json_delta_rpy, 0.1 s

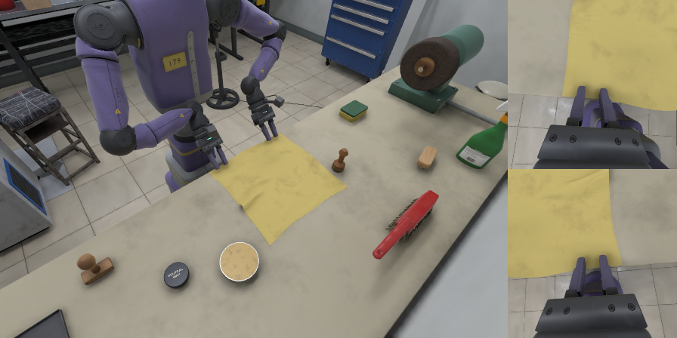R 256 -20 836, 71 0 -70, 1 -100 1, 21. L 258 192 836, 66 0 -75, 0 -100 0, 21. Camera 727 -277 1414, -51 42 -75, 63 77 1

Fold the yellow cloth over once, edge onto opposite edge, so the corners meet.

{}
